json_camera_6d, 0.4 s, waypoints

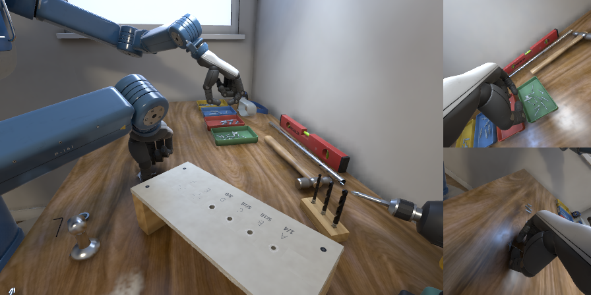R -211 79 649, -1 89 45, -25 -43 86, 8, tips 24 45 155, 25 89 156, 9 62 105, -14 57 94, -30 56 84. L 8 -155 837, -1 90 44, -98 8 -19, 10, tips 25 -44 154, 25 -89 157, 9 -62 105, -14 -57 94, -30 -55 84. Camera 361, 1 -89 -45
{"right": {"position": [-0.211, 0.079, 0.649], "rotation": [-0.967, 0.102, -0.233, -0.254, -0.434, 0.864], "gripper": 0.008, "thumb": [0.024, 0.045, 0.155], "index": [0.025, 0.089, 0.156], "middle": [0.009, 0.062, 0.105], "ring": [-0.014, 0.057, 0.094], "little": [-0.030, 0.056, 0.084]}, "left": {"position": [0.008, -0.155, 0.837], "rotation": [0.205, 0.433, -0.878, -0.979, 0.084, -0.188], "gripper": 0.010, "thumb": [0.025, -0.044, 0.154], "index": [0.025, -0.089, 0.157], "middle": [0.009, -0.062, 0.105], "ring": [-0.014, -0.057, 0.094], "little": [-0.030, -0.055, 0.084]}}

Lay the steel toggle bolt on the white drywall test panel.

{"right": {"position": [-0.211, 0.080, 0.649], "rotation": [-0.967, 0.102, -0.233, -0.254, -0.434, 0.865], "gripper": 0.000, "thumb": [0.024, 0.051, 0.155], "index": [0.026, 0.080, 0.157], "middle": [0.009, 0.062, 0.105], "ring": [-0.014, 0.057, 0.094], "little": [-0.030, 0.056, 0.084]}, "left": {"position": [0.008, -0.155, 0.837], "rotation": [0.205, 0.433, -0.878, -0.979, 0.083, -0.188], "gripper": 0.010, "thumb": [0.024, -0.044, 0.154], "index": [0.025, -0.089, 0.157], "middle": [0.009, -0.062, 0.106], "ring": [-0.014, -0.057, 0.093], "little": [-0.030, -0.055, 0.084]}}
